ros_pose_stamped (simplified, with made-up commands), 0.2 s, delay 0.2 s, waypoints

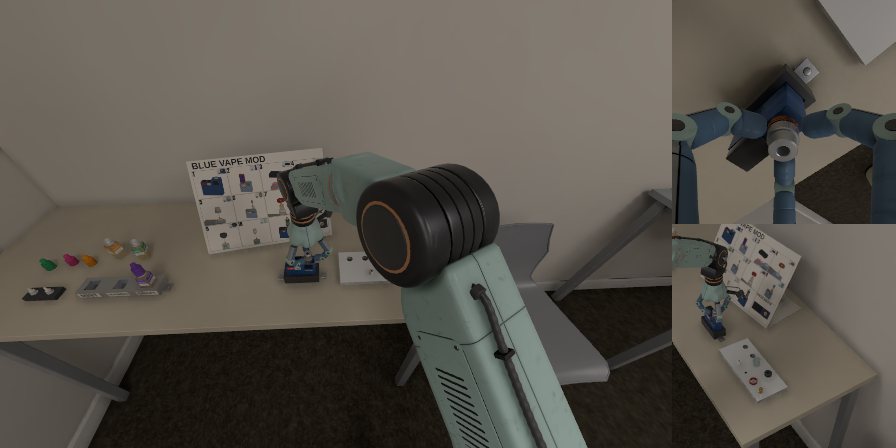R 510 266 938, 0 -1 -100, -96 -27 0, 31, tips 0 -24 133, 20 12 133, -20 12 132. Camera 57 207 1498, 73 -3 -69, -4 -100 0
pose: {position: {x: 0.5099, y: 0.2663, z: 0.9385}, orientation: {x: 0.798, y: -0.603, z: 0.001, w: 0.004}}
gripper: {position: 0.0309}
thumb: {thumb_x: 0.0000, thumb_y: -0.0235, thumb_z: 0.1327}
index: {index_x: 0.0202, index_y: 0.0118, index_z: 0.1328}
middle: {middle_x: -0.0201, middle_y: 0.0121, middle_z: 0.1322}

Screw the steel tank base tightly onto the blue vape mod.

pose: {position: {x: 0.5097, y: 0.2664, z: 0.9382}, orientation: {x: 0.780, y: -0.625, z: 0.001, w: 0.004}}
gripper: {position: 0.0200}
thumb: {thumb_x: 0.0000, thumb_y: -0.0185, thumb_z: 0.1327}
index: {index_x: 0.0153, index_y: 0.0088, index_z: 0.1328}
middle: {middle_x: -0.0161, middle_y: 0.0091, middle_z: 0.1332}
